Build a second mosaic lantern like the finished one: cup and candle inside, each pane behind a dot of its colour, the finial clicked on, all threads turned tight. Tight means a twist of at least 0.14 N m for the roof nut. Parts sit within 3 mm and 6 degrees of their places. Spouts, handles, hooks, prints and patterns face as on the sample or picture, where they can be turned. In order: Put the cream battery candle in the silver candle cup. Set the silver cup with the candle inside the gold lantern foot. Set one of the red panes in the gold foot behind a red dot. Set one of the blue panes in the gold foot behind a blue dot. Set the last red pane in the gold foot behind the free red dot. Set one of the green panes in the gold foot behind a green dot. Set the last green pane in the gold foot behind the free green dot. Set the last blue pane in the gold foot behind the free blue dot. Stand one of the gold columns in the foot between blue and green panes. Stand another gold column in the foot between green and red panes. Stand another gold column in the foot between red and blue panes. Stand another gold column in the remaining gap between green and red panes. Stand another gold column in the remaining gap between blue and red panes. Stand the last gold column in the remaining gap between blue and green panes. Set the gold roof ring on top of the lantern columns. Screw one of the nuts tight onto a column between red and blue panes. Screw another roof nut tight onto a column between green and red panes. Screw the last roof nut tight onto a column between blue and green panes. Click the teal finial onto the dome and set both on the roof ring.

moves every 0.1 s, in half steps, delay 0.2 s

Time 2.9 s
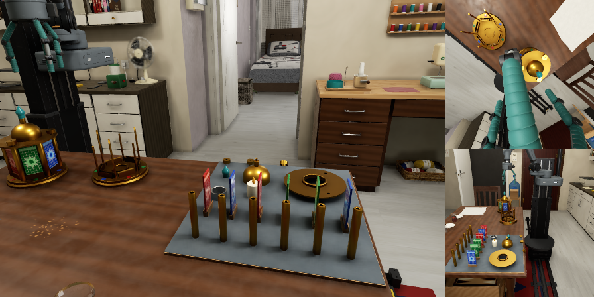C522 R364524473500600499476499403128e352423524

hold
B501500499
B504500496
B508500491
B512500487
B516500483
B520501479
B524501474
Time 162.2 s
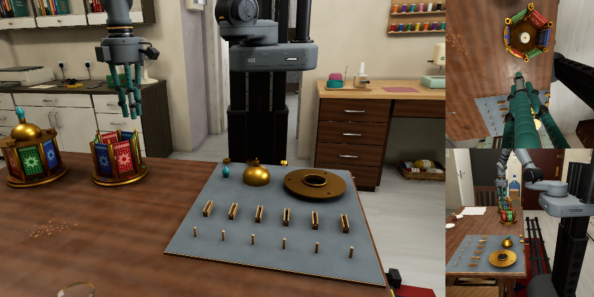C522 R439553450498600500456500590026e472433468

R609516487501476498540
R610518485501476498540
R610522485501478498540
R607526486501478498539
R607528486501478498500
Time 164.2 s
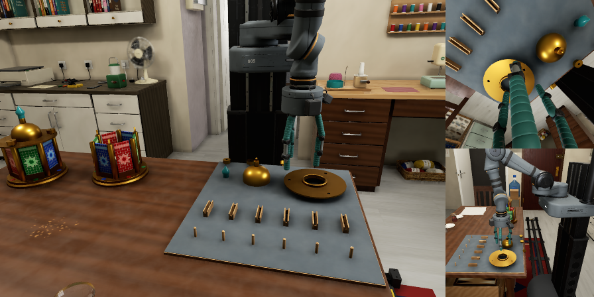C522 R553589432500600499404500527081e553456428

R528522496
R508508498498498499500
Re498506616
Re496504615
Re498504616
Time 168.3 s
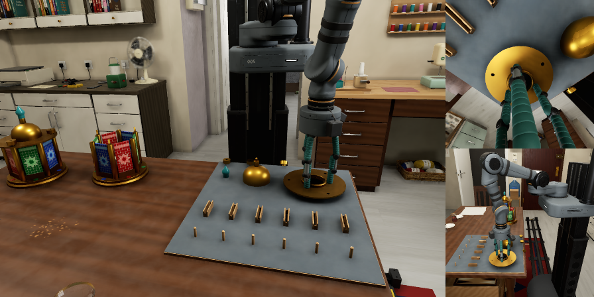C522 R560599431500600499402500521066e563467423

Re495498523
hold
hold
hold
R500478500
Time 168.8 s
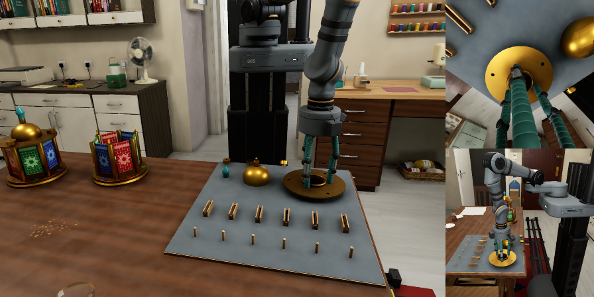C522 R559599431500600499402501522066e563466427

R493454503
R474432508
R456418511500502500500
R435420514
R421430518500504500500
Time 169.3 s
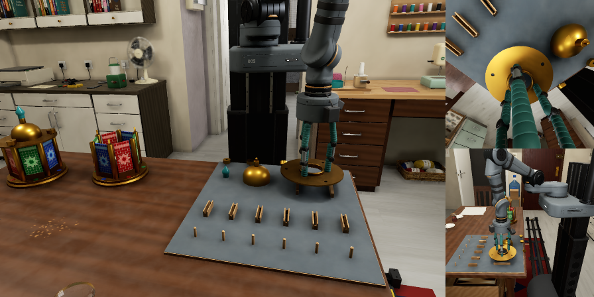C522 R555586432501600499402501522066e556453431

R412442521e395442553
R408450521502504501500
R401454524
R405460522502504501500
R427474516
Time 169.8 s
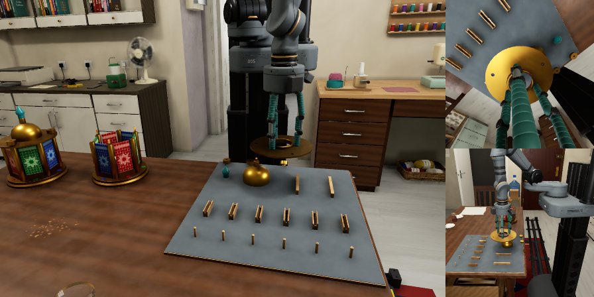C522 R531570438501600499403501525066e529437443

R446482512
R462486509500502500500
R464486509
R453484511e444496550
R427480516501502498500e420494566
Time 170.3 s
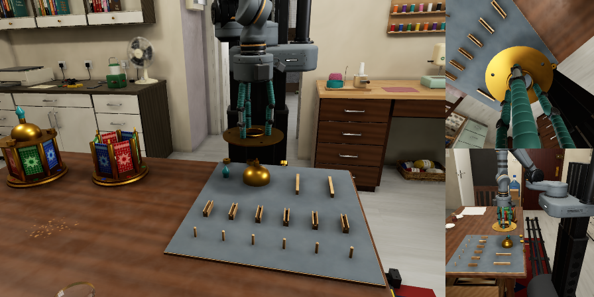C522 R516565442500600499404500527066e514433452

R407476523501504498500e412492568
R397478524498506499500e413494566
R397482524e419498568
R397484524499504502500e427500559
R395486523e433502541
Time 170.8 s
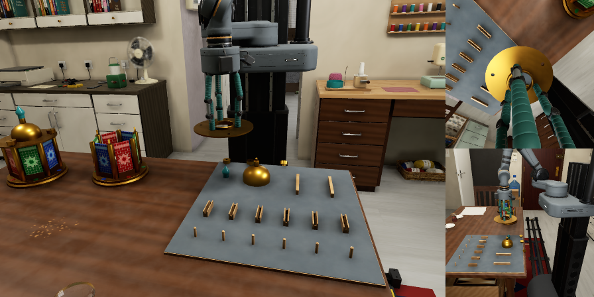C522 R492560447501600499404501529066e492431470

R395492523500504500500e433504537
R395496523502506501500
R394498524
R395502523499504502500
R396508521499504502500
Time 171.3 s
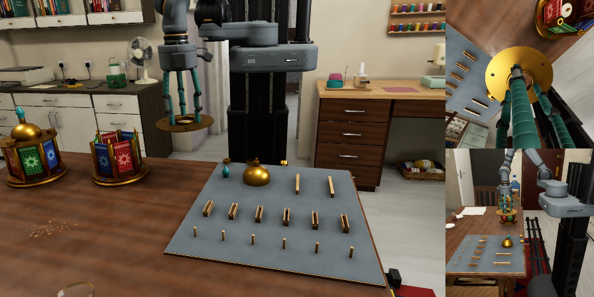C522 R464558454501600500405501533066e474432480

R403514521501504503500
R421516518
R449514511498502503500
R476506504
hold
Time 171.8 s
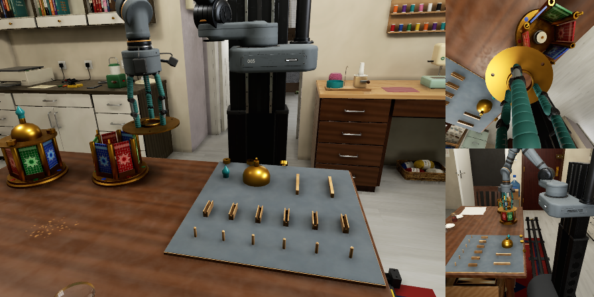C522 R441562460501600500406501535066e460438484

hold
hold
R500498500
hold
R503498499
R504498500
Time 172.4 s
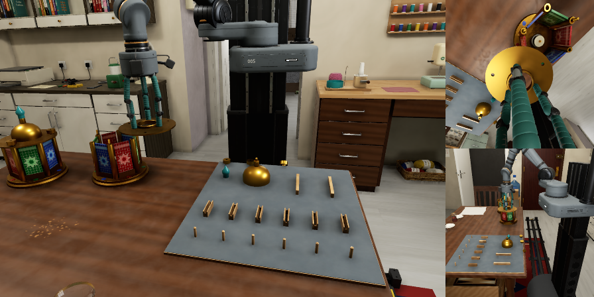C522 R440562460500600499406500535066e460438484

hold
hold
hold
R476496504
R452494510
R421494518
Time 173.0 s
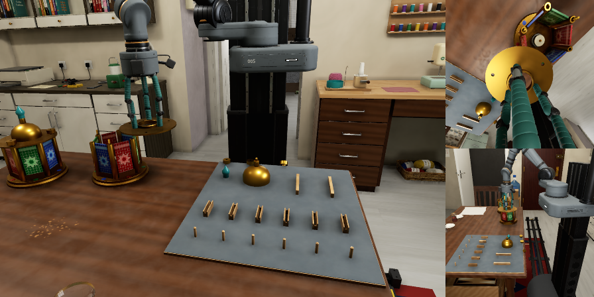C522 R440562460500600500406500535066e459438484

R405494522500500500500
R402496522
R411500519
R439510512
R468522506
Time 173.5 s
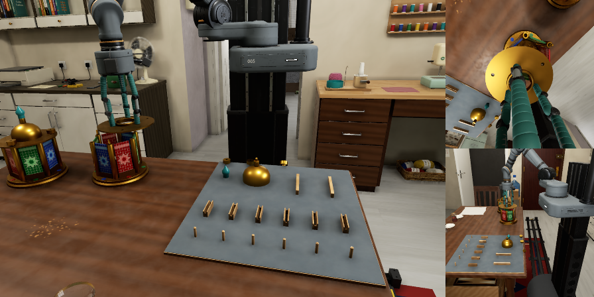C522 R418561465501600500406501535066e447444490

R487524502
R498522499
R501520498
R502520501
R502520501
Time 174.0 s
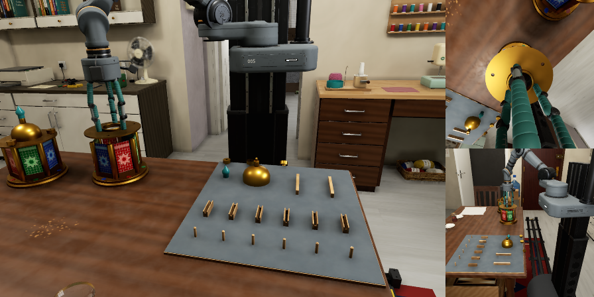C522 R411567467500600500406500535066e443449489

R502518501
R500510500
hold
hold
hold
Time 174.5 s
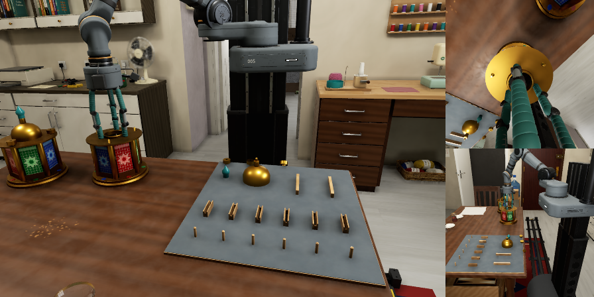C522 R411571467500600500406500535066e442451488

R501500498500500500511
hold
hold
hold
hold
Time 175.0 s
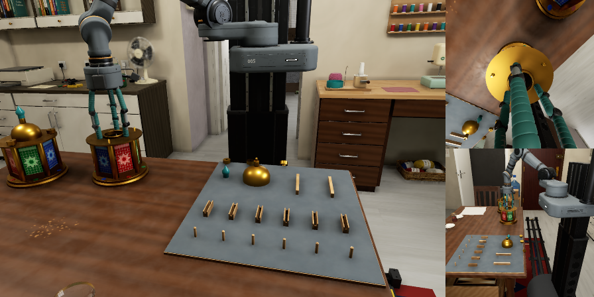C522 R411571466499600500406499535077e442451488

hold
R503484502500498500500
R512466503500494500500
R536452506501482498500
R563448508501468498500
R585460510500456500500e557450521
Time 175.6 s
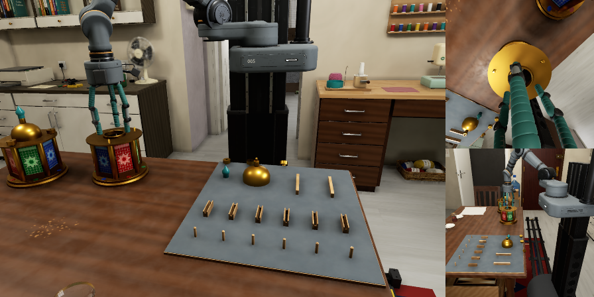C522 R415565467500600500404500529077e445446490

R601480515500448500500
R609502517501444498500
R601516515502448497500
R561514507502468497500e520490482
R521506501e503490483
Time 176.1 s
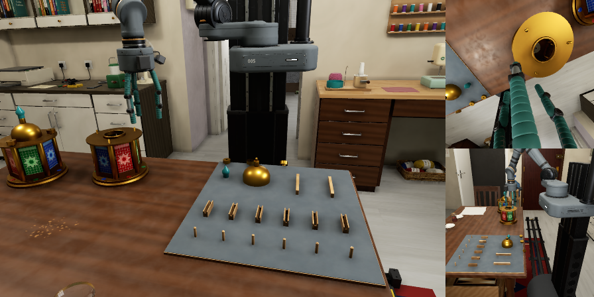C522 R441561470499600500401499483077e460436491

Re494492482
Re494492480
R500500500e495492478
R501500498500500500500e497492482
Re499494483
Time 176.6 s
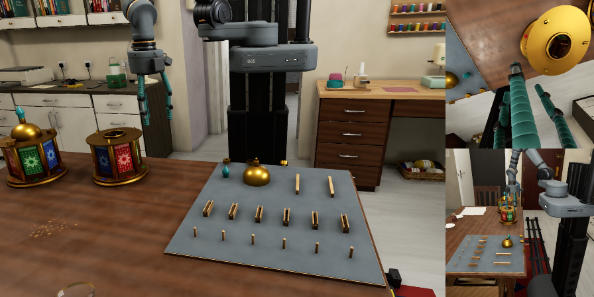C522 R443562470500600500402500479077e460434486

Re499494483
hold
R500500500e502496485
Re505498484
hold
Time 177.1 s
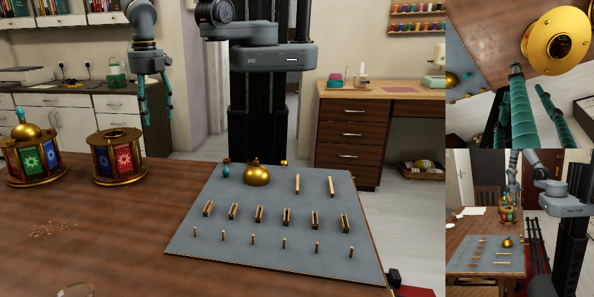C522 R443562470500600500402500479077e459433483

Re506498487
hold
Re510500487
R500500500
Re515502490
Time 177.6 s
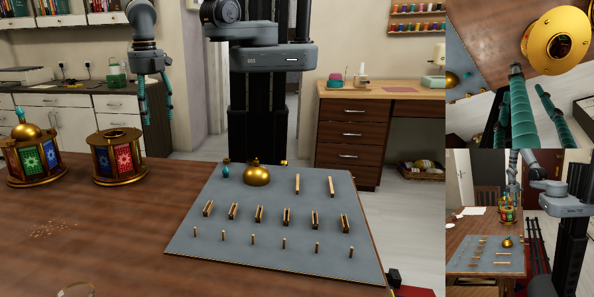C522 R443562470500600500402500479077e460432480

R500500500
R500500500500500500500e516504493
Re518506494
R500500500e520506494
Re520506494
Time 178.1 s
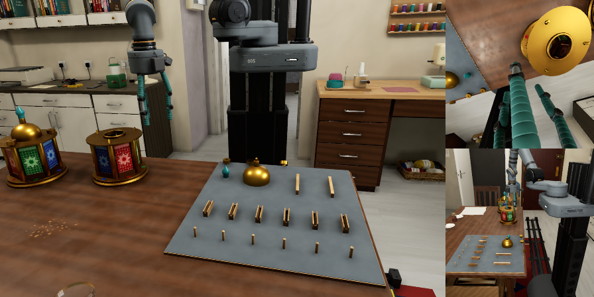C522 R443562470501600500402500479077e464433478

Re519506495
R500500500e519508495
Re522510495
Re524510496
Re525512497
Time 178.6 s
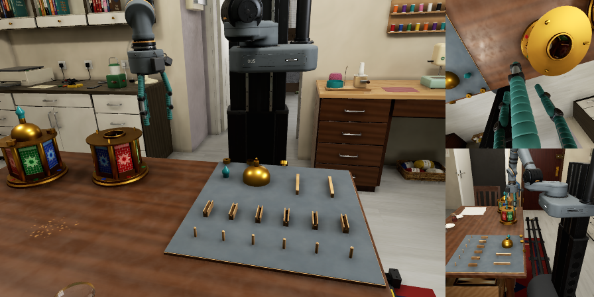C522 R443562470500600500402500479077e469435477

Re523512497
R512504500500496500465e523512497
R548520506500476500500e527506498
R583534510500456500500
R599544514500450500500
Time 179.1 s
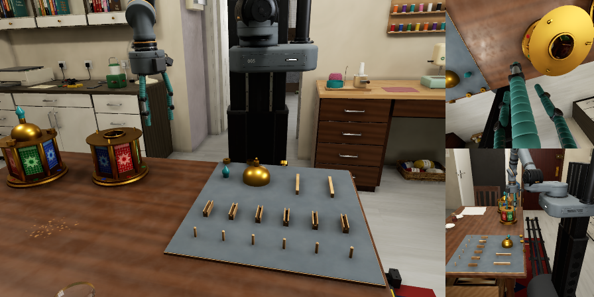C522 R447564471501600500404501472071e476438476

R599548514500450500500
R596552512500452500500
R594556511500452500500
R594560511500452500500
R592560511501454498500
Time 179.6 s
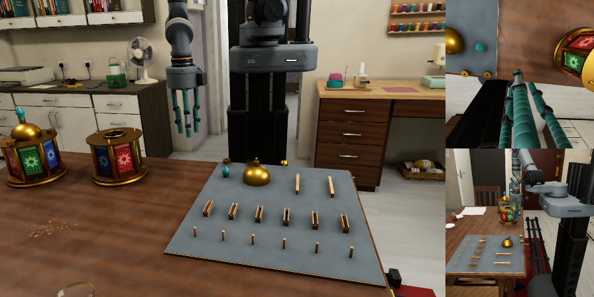C522 R474578474500600500427500431042e479445475

R588562514501454498500
R583560510500458500500
R568550508500466500500
R547536507500476500500e577530507
R523520505500486500500
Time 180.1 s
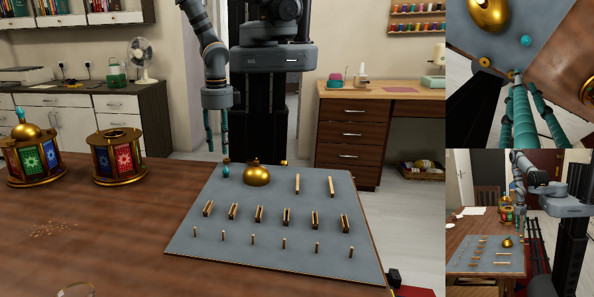C522 R496593476501600500459500409042e478463471

Re545496506
hold
hold
hold
hold
